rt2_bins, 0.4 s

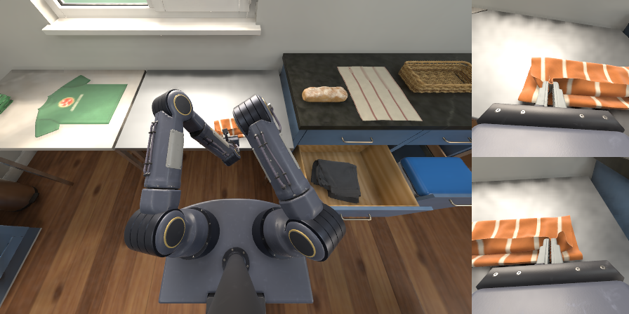R 594 -145 387, 88 15 -45, 16 -99 0, 3. L 562 55 386, 88 14 -45, 16 -99 0, 8. Base. Head 0 62. Camera 38 0 1103, 47 0 -88, 0 -100 0

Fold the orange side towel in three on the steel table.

0 120 127 127 130 121 128 214 120 127 127 129 120 128 201 128 128 128 128 128
